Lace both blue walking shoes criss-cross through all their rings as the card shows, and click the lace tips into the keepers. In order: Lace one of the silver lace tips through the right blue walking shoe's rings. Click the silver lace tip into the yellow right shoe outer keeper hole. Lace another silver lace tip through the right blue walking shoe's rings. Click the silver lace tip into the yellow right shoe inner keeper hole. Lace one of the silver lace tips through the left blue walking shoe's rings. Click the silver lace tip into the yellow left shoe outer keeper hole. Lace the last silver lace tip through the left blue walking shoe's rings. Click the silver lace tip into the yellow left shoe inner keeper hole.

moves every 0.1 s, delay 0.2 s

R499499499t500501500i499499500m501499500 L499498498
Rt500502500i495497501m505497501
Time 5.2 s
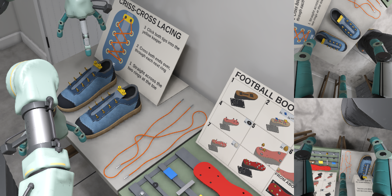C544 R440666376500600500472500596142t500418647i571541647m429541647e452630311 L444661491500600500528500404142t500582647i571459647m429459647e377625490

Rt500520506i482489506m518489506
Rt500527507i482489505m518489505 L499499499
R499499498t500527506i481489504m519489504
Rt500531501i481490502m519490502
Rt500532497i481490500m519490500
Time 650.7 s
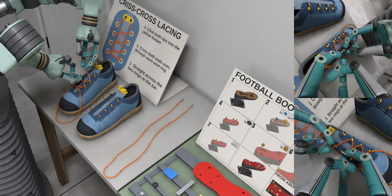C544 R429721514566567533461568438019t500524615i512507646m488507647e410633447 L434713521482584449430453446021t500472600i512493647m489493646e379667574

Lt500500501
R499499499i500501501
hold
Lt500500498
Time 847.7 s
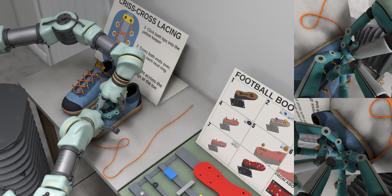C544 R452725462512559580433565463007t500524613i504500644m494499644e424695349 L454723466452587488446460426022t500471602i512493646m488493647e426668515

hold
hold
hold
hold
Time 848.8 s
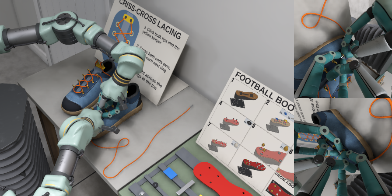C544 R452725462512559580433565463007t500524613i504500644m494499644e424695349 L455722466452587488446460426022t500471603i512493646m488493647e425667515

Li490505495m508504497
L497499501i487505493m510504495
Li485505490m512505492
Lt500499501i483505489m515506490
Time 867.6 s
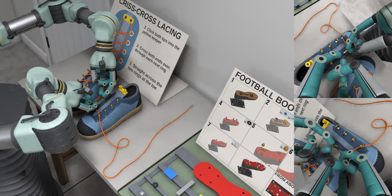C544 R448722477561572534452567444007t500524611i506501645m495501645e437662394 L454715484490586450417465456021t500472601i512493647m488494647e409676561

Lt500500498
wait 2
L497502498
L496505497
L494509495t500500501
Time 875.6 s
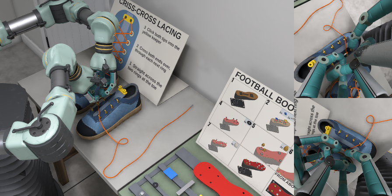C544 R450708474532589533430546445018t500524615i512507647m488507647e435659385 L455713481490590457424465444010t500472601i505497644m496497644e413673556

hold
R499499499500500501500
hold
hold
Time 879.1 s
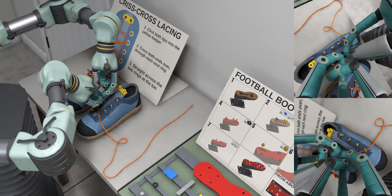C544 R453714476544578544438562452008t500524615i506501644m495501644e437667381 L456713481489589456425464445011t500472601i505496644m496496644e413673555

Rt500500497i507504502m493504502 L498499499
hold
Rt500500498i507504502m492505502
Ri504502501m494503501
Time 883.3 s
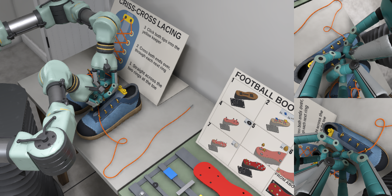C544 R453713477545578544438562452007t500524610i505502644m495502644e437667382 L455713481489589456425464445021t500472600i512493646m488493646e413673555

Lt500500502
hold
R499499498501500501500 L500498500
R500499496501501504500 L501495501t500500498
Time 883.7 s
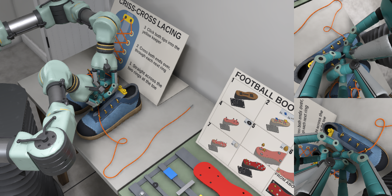C544 R453713477545578544438562452007t500524613i505502644m495502644e437667382 L455713481489589456425464445021t500472602i512493646m488493646e413673555

R502500493502503508500 L505493501501500500500
R505501490503505512500 L511491500502500501500
R506502487504506516500 L517493496504500502500
R508502485504507518500 L523496491506500503500
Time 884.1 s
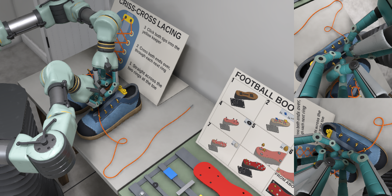C544 R453714475541580544434559455007t500524613i505502644m495502644e436668380 L456712481489589456425464445021t500472600i512493646m488493646e413673555

R508504486504506516500 L524499488506500503500t500500501
R508505487503505513500 L522500488506500502500
R507506490502504508500 L515501491504500501500t500500502
R505504493 L508500495
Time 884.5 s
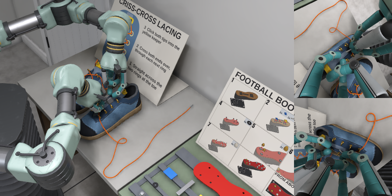C544 R456715471529584545420548462007t500524613i505502644m495502644e436672375 L464711478486591462426464443021t500472601i512493646m489493646e417669546

R503503497 L503499498501500500500
R501501499500500501500 Lt500500498
hold
hold
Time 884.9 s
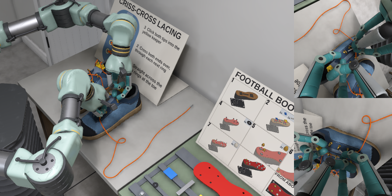C544 R457717469526585546417544465007t500524613i505502644m495502644e435675372 L467712477485592464426465442021t500472602i512493646m489493646e420667540

hold
hold
R498500500504502499500 L499499500503499502500t500500501
R498501500507504498500 L499499499507498505500
R498503499512507498500 L501500498512497509500t500500502
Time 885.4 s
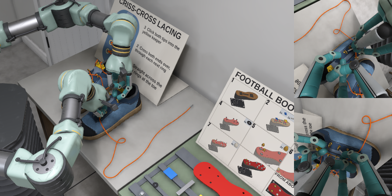C544 R458717469525585546417543465007t500524613i505502644m495502644e435675372 L467712477485592464426465442021t500472600i512493646m489493646e420667539

R499504499514508498500 L501501497515497512500
R500504500511507499500 L502501497517496513500
R500504501507504499500 L501501497517496514500t500500498
L501500498517496513500
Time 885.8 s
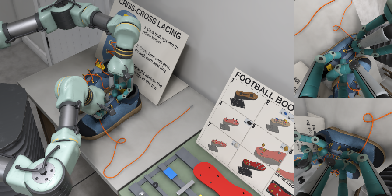C544 R458718469530579553416548475007t500524613i505502644m495502644e434681368 L468712477478594474431466436021t500472602i512493646m489493646e422663531

L500501499516496513500
Rt500500499i496499498m504499498 L498501499513496510500
Ri493498497m506498497 L497499498510497506500e502516439
Ri491497496m508498496 L497498498t500500501
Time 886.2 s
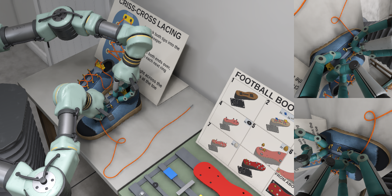C544 R458719469532576557415550481007t500524613i505502644m495502644e434684367 L468713477463593491439469427021t500472600i512493646m489493646e425661509

Rt500500501i488497494m511498494
Rt500500502i486497492m513498492 Lt500500502
Rt500500501i484497491m516498491 L495499502
hold
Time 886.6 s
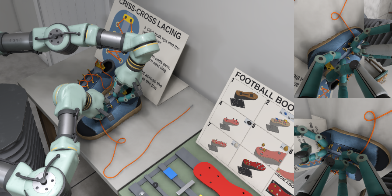C544 R458719469532576557415550481007t500524612i505501644m495501644e434684367 L469713476459591498443472423021t500472601i512493646m489493646e424665494

Rt500500497i498500498m504500498 Lt500500498
hold
Rt500500499i496500498m505500498
Ri493500496m507500496
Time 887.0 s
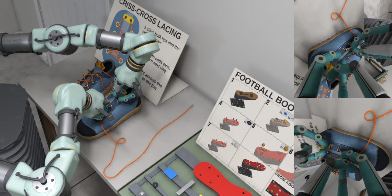C544 R458719469532576557415550481007t500524613i505501644m494501644e434684367 L469713476459591498443472423021t500472602i512493646m489493646e424665494

Ri491500495m510500495
R499499501498498500500t500500501i488499493m512500493 Lt500500501
R499498501495496500500t500500502i486498492m514499492
R499498502495496500500t500500502i483498491m516498491 Lt500500502
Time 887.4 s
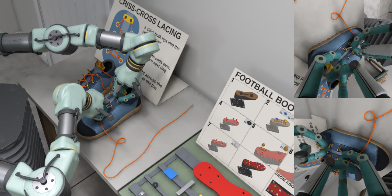C544 R458719469532576557415550481007t500524611i505502644m495502644e434684367 L469713476459591498443472423021t500472600i512493646m489493646e424665494

R500498502496497500500
R500499502
R502500502 Lt500500498
R503501502500499497500
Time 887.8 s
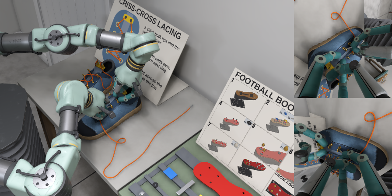C544 R458719469530578555416549476007t500524613i505502644m495502644e434682368 L469713476459591498443472423021t500472602i512493646m489493646e424665494

R503501502502498494500
R502502502504496489500
R501502501506494486500
R500502500507493484500 Lt500500501
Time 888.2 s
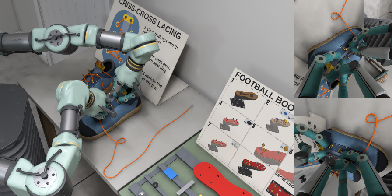C544 R459720470530578554417550475007t500524613i505502644m495502644e434683369 L469713476459591498443472423021t500472601i512493646m489493646e424665494

R500502500508493483500i497499498m503499498
R501501500509493482500t500500501i495498497m505499497 Lt500500502
R500501501510492483500t500499500i493498495m508498495
R501501501509493485500t500500497i491498494m510498494
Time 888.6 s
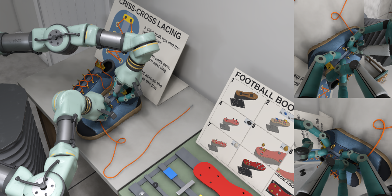C544 R460720470539568562430566473007t500524613i505502644m495502644e432688364 L469713476459591498443472423021t500471601i512493646m489493646e424665494

R500500501508494487500i488498493m513498493 Lt500500498
R500500501i486498492m515498492
R499499501503498495500i483498490m517498490 Lt500501498
hold
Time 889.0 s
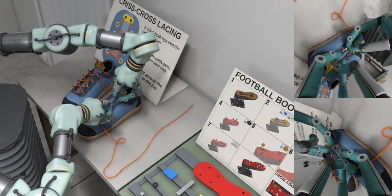C544 R461721470545553572445580475007t500524611i505501644m495501644e429697359 L469713476459591498443472423021t500472602i512493646m489493646e424665494

Lt500500501
hold
hold
Lt500500501
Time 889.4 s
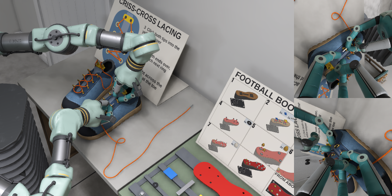C544 R461721470545549574449583477007t500524611i505501644m495501644e428699358 L469713476459591498443472423021t500472601i512493646m489493646e424665494

Lt500500501
hold
Lt500500498
R499499501
R499499502
hold
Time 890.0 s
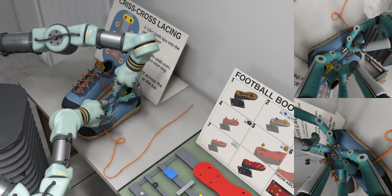C544 R461721470545549574449583477007t500524611i505501644m495501644e428699358 L469713476459591498443472423021t500472601i512493646m489493646e424665494

Lt500500501
hold
Rt500500502i495500498m504500498 Lt500500502
Rt500500503i492500497m506500497
Rt500500502i490499496m509500496 L495501502
Rt500500498i487499494m511500494 L493504501501500499500
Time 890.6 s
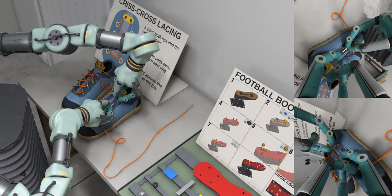C544 R461721471546549574449583477007t500524611i505501644m495501644e428699358 L469713476459591498443472423021t500472601i512493646m489493646e424665494

Ri485498492m514499492 L490506499501501498500t500500498
Ri484498490m516499490 L488508497501501496500
Ri498499498m504499498 L487509496500501495500
Rm503499498 L489508496
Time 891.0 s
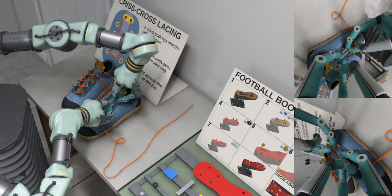C544 R461721471546549574449583477007t500524611i505502644m495502644e428699358 L468714476459591499442473423021t500472602i512493646m489493646e424662498

Rt500500501i496499498m505499498 L492507498
Ri493499496m507499496 L495504499t500500501
Rt500500502i491498495m510499495
Rt500500502i488498493m512498493 Lt500500502
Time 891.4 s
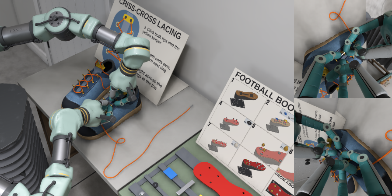C544 R461721471546549574449583477007t500524611i505502644m495502644e428699358 L465717474463593500441476423021t500472600i512493646m489493646e424658506

Ri486497492m514498492
Rt500500498i484497491m516498491
Ri483498490m518498490 L497500501t500500498
Ri482498489m518499489 L497501501
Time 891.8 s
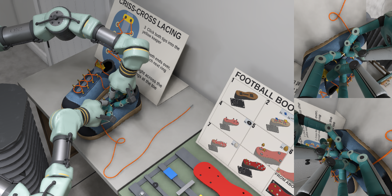C544 R461721471546549574449583477007t500524613i505502644m495502644e428699358 L465718474463593500441476423021t500472602i512493646m489493646e424658507

Ri481499488m519499488 L497502502
L497502502
hold
Lt500500501
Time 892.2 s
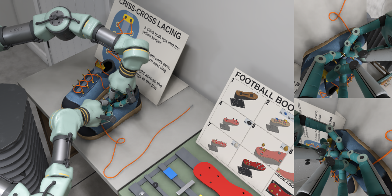C544 R461721471546549574449583477007t500524611i505502644m495502644e428699358 L465719474463593500441476423021t500472600i512493646m489493646e424658508

hold
Lt500500502
hold
hold
Lt500500498
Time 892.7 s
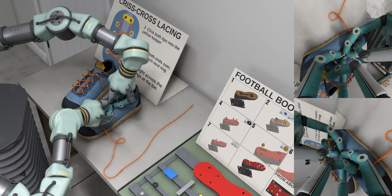C544 R461721471546549574449583477007t500524611i505502644m495502644e428699358 L464719474463593500441476423021t500472602i512493646m489493646e424658508

hold
L497499502
L497499503
hold
Lt500500501
Lt500500502m499500501
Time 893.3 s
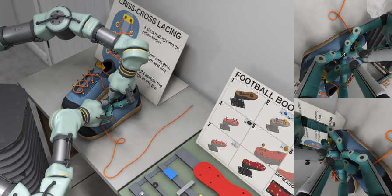C544 R461721471546549574449583477007t500524611i505502644m495502644e428699358 L464719475463593500441476423021t500472600i512493646m489493646e424658508

Lm499499501
Lm498499501
Lm498498501
L498500500t500500498
L499500500m498497501
